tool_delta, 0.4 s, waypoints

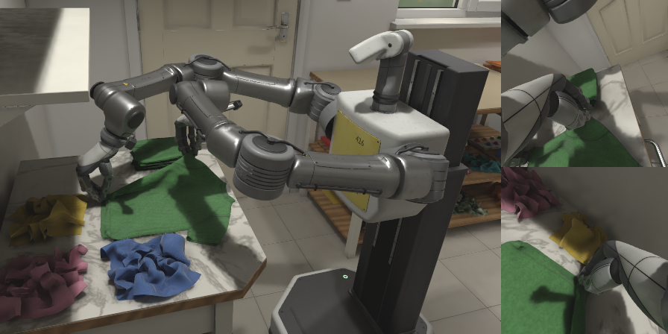R -351 631 952, 14 99 4, -94 15 -31, 0, tips 19 52 131, 19 61 136, 6 55 133, -11 53 131. L -135 579 1123, 0 100 0, 65 1 -76, 0, tips 18 -47 132, 26 -61 135, 7 -61 135, -11 -56 132. Base. Camera 1457, 2 49 87, 100 -5 0

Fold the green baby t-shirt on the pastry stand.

R500500500t502520489i502478491m500496498 L507486508500500501500t503475487i496518492m499509496r500499500 B500500500
